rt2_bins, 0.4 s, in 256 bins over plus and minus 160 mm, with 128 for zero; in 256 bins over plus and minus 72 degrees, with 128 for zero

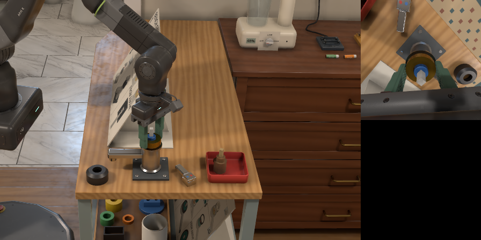R 588 -165 106, 0 0 -100, -49 -87 0, 51. Base. Camera 833 -1473 1031, -11 83 -54, 99 16 5

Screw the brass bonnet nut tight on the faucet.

0 128 128 128 128 128 98 111 128 128 128
